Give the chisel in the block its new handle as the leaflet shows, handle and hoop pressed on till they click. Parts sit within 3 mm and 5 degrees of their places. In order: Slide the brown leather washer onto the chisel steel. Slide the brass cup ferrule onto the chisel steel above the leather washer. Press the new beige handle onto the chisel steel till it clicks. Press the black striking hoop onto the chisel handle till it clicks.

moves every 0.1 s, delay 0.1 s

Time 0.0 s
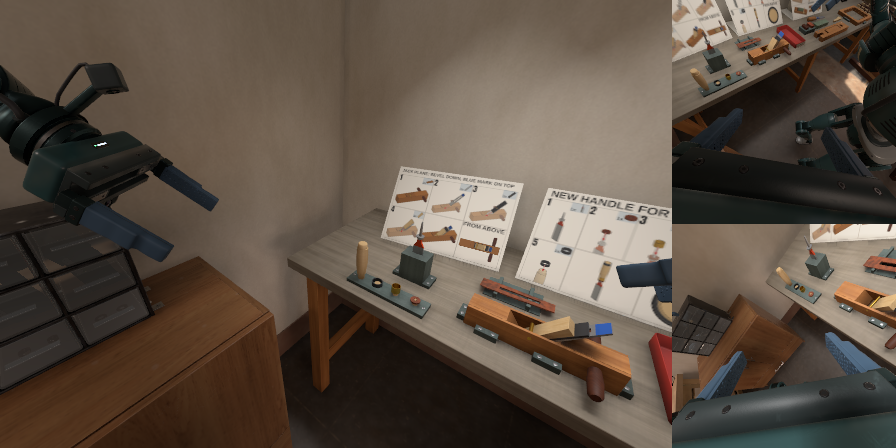C526 R582546305448561560585543530110e626562217 L457537321576565503502502400110e383546268

hold
R500502500 L500503500
R500509500e500509500 L500509500e500509500
R500517500e500518500 L500517500e500517500
R500523500e499521499 L500523500e500522500
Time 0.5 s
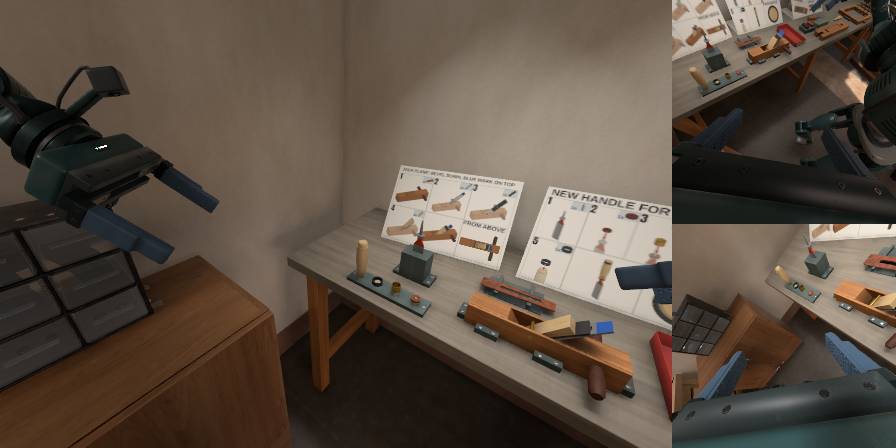C526 R582548305448561560585543530110e626562216 L457539321576565503502502400110e383546268

R500525500e498521497 L500525500e499523499
R500522500e499520498 L500521500e499520499
R500518500e500518500 L500518500e500518500
R500517500e501517501 L500517500e500518500
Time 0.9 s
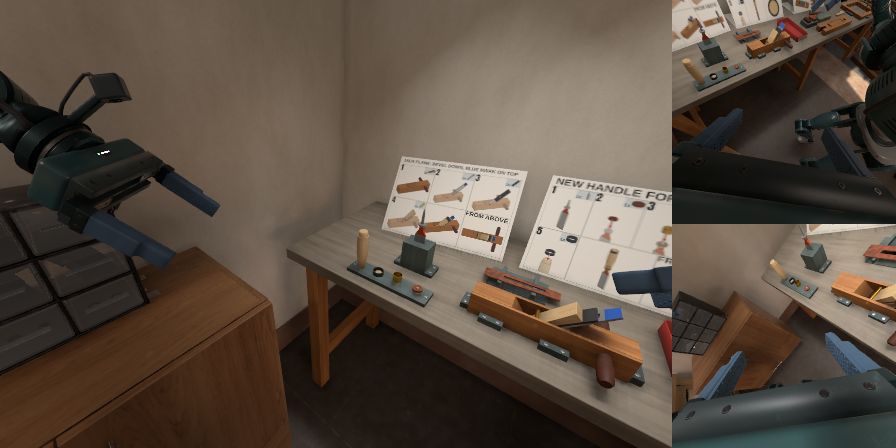C526 R582548307448561560585543530110e625561217 L457538322576565503502502400110e382546269

R500518500e501519502 L500518500e501519501
R500515500e502519504 L500515500e501517502
R500507500e502511504 L500507500e501510502
hold
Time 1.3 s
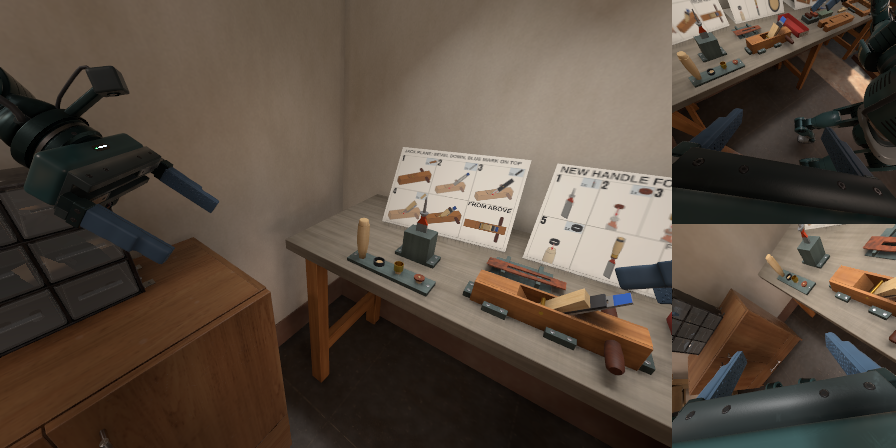C526 R579547308448561560585543529110e623561219 L455537324576565503502502400110e380545272

L500500500
hold
hold
hold
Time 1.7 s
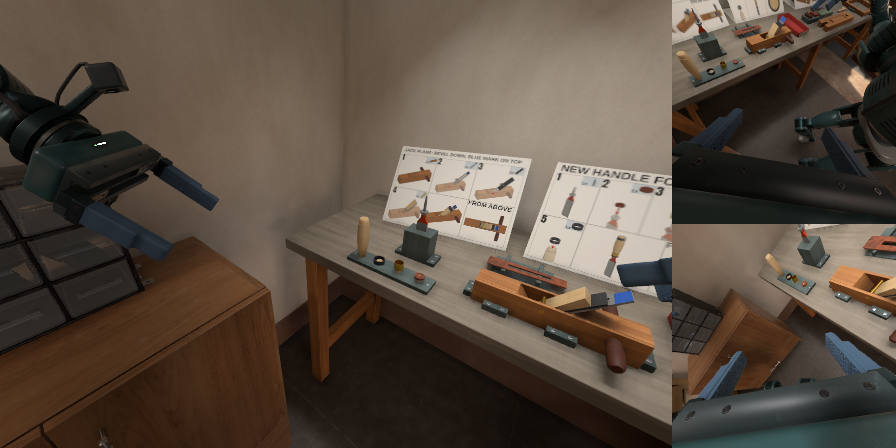C527 R581544305449561560585543529110e624560216 L456535322576565502501502400110e382544270

B502500495
B506500485
B511501473
B516501462
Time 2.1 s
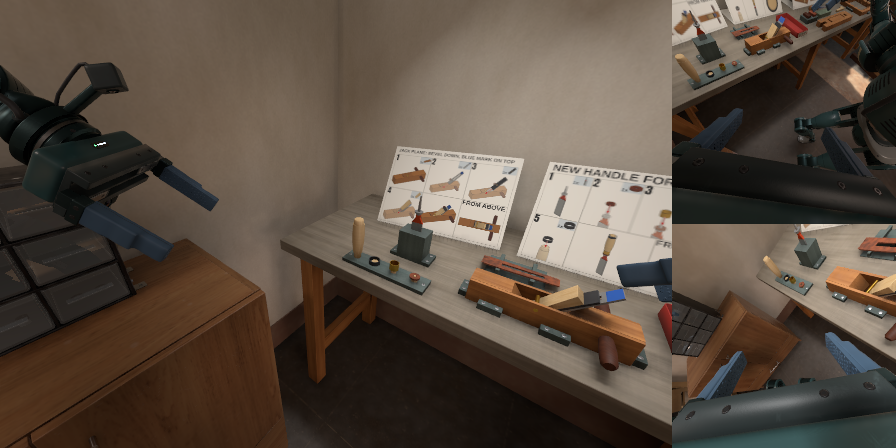C526 R581545306449561561586543528110e624561218 L457536324576565502500502400110e382545271

B520501452
B524500443
B527500436
B529500430
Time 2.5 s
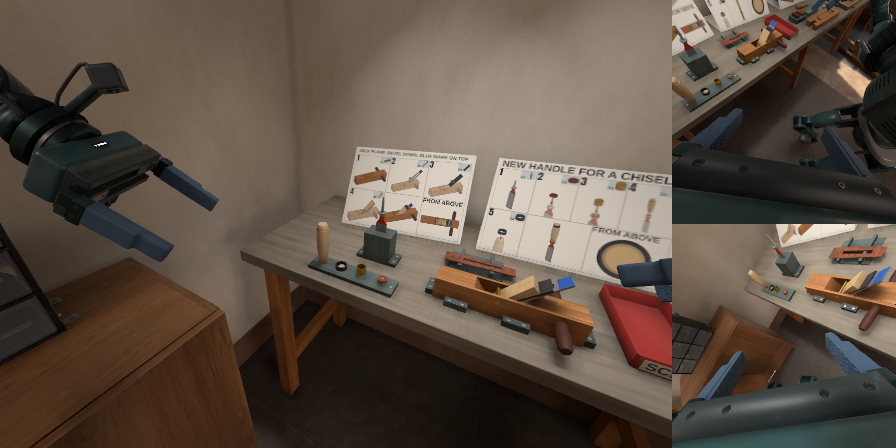C526 R585540306450561562586543527110e628556218 L461531324576565501499502400110e385540270

B530500426
B530500425
B530500425
B530500427
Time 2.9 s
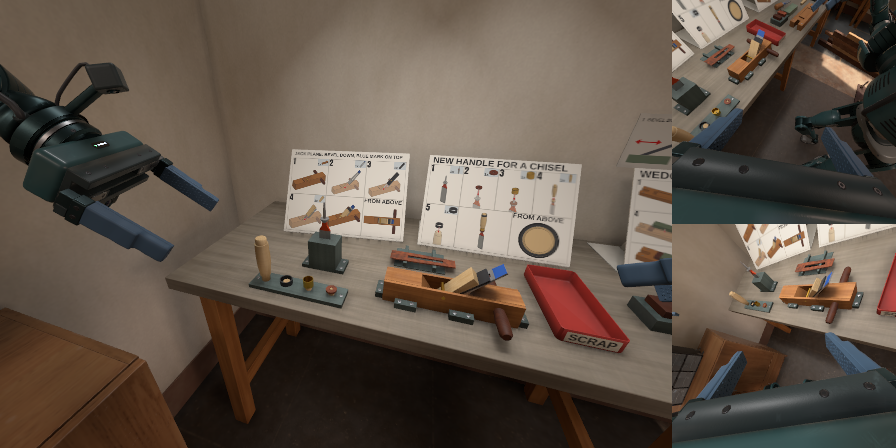C526 R583544308450561561586543528110e625559220 L458534326576565501500502400110e382544271

B528500431
B525501438
B522501446
B518501456
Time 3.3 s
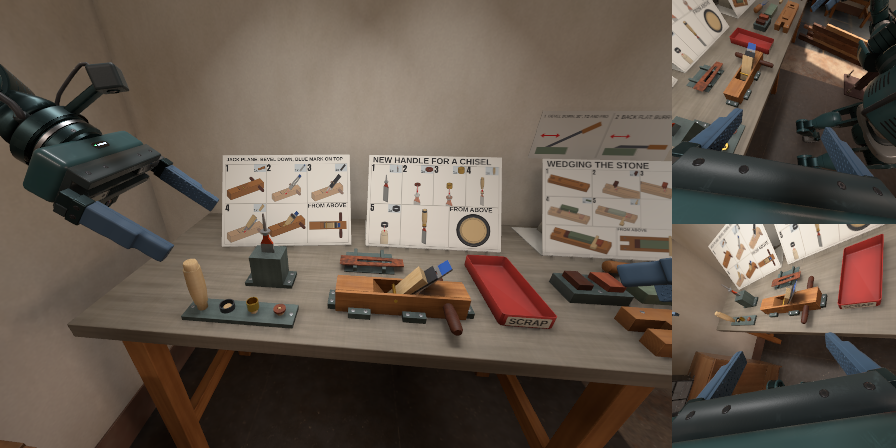C526 R584543306450561562586543527110e626558218 L460534326576565500499502400110e384543272

B514500466
B510500477
B505500489
hold
